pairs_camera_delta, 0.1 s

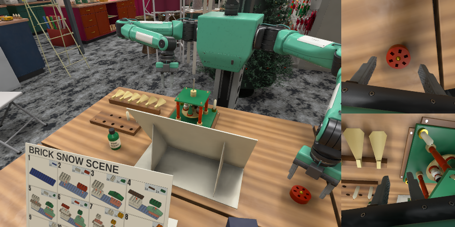R -18 -146 1003, -1 95 31, 99 4 -11, 33. L 430 225 602, 3 82 58, 65 42 -63, 82. Base. Camera 606, -3 -82 -57

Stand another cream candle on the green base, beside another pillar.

R: position x=-59 y=+25 z=-26 rotation rx=+0.6 ry=+16.5 rz=+11.6 | L: position x=+0 y=+0 z=+0 | base forward=+0 left=+0 turn_left=+0.0
